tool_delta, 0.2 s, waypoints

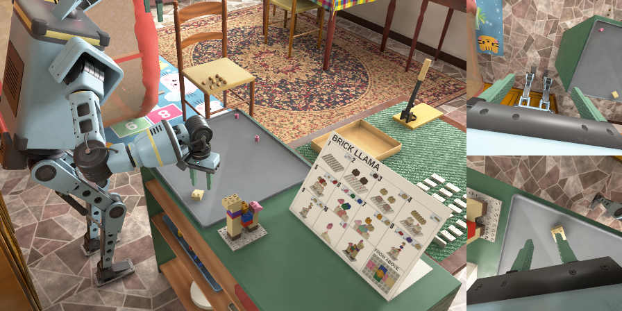R -102 935 1039, 0 100 -1, -93 1 38, 43. L -315 619 1689, 0 100 0, 54 0 -84, 110. Base. Camera 1036, 0 62 78, 100 0 0

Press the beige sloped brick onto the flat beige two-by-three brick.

R483526528499499486500 L500500500 B500500500
